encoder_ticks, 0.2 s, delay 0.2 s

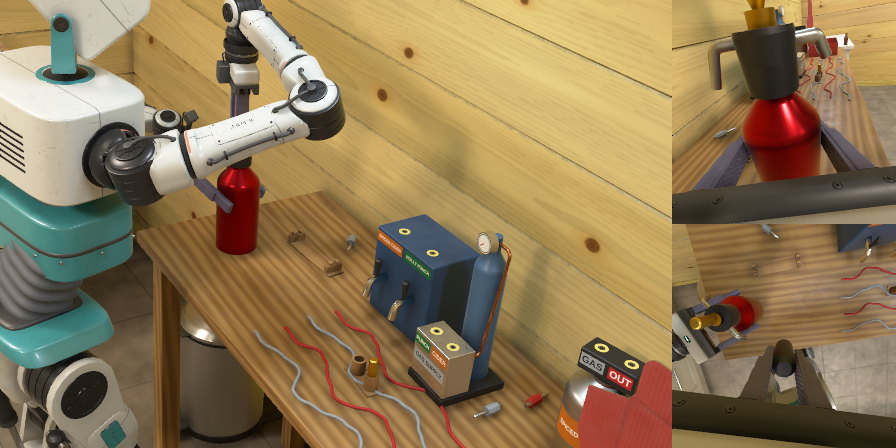R joints 113 34 -82 108 115 -103 -71, 375 -118 322, 0 0 -100, -51 -86 0, 30. L joints 60 42 -83 96 135 -30 -77, 467 -40 125, 8 -94 -34, -100 -9 0, 91. Torso joints 373. Base. Camera -798 -1426 1131, 65 58 -49, 69 -72 9
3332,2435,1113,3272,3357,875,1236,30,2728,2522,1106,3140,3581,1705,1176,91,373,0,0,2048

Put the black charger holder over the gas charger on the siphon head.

3432,2329,1060,3086,3413,856,701,22,2730,2522,1104,3141,3580,1706,1179,75,373,0,0,2048
